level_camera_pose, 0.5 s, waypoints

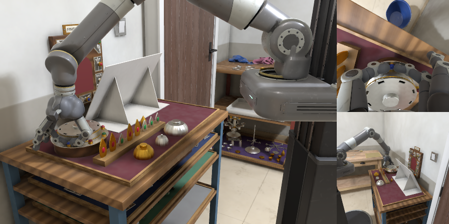R -330 426 875, -7 100 1, -99 -7 12, 8, tips 0 -19 157, 30 95 176, 0 12 159, -30 94 177. Base. Camera 486, 0 34 94, 100 0 0
R417606469493600501401493512008t500500500i500500500m500500500r500500500 B500500500

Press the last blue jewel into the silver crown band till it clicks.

R417606469494600501401494512000t500504499i500512495m500494498r500512494
